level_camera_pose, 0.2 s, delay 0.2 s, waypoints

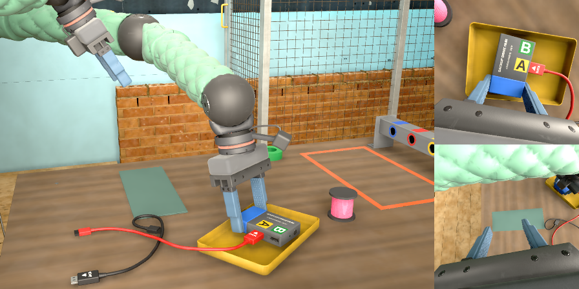R -191 167 938, 46 86 22, 43 0 -90, 61. L 55 383 759, 18 97 -15, -65 0 -76, 60. Camera 403, 0 31 95, 100 0 0
R452542484546586522543500410061 L514596440518597485435500424060

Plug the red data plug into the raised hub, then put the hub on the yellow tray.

L514596440518597485435500424067
